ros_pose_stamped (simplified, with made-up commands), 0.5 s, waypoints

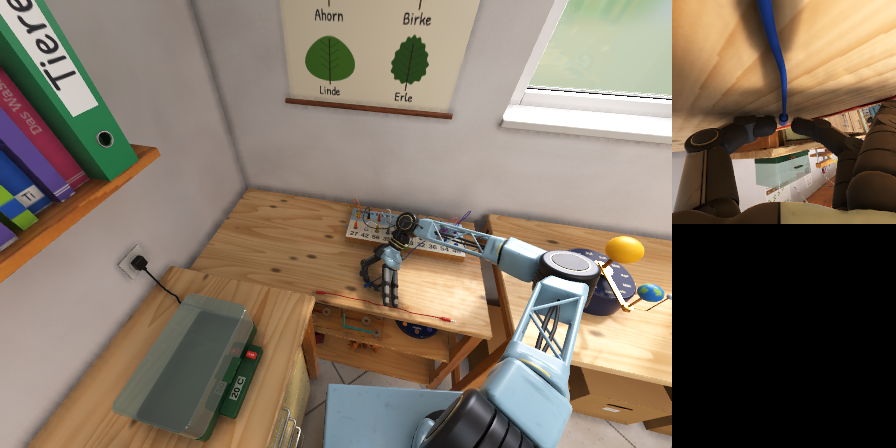R 597 112 10, -50 51 -70, -81 -57 16, 17, tips 0 -21 157, 30 123 159, 0 19 160, -30 122 159. Base. Camera 20 207 931, 70 4 -72, 5 -100 0
pose: {position: {x: 0.5975, y: 0.1122, z: 0.0104}, orientation: {x: -0.803, y: 0.450, z: 0.375, w: 0.110}}
gripper: {position: 0.0167}
thumb: {thumb_x: 0.0000, thumb_y: -0.0211, thumb_z: 0.1575}
index: {index_x: 0.0303, index_y: 0.1226, index_z: 0.1589}
middle: {middle_x: 0.0000, middle_y: 0.0189, middle_z: 0.1601}
ring: {ring_x: -0.0303, ring_y: 0.1222, ring_z: 0.1592}
base: {forward: 0.0000, left: 0.0000, turn_left: 0.000}

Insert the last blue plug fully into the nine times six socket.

pose: {position: {x: 0.5964, y: 0.1122, z: 0.0111}, orientation: {x: -0.803, y: 0.454, z: 0.372, w: 0.103}}
gripper: {position: 0.0058}
thumb: {thumb_x: 0.0000, thumb_y: -0.0159, thumb_z: 0.1576}
index: {index_x: 0.0303, index_y: 0.1250, index_z: 0.1572}
middle: {middle_x: 0.0000, middle_y: 0.0124, middle_z: 0.1601}
ring: {ring_x: -0.0303, ring_y: 0.1242, ring_z: 0.1572}
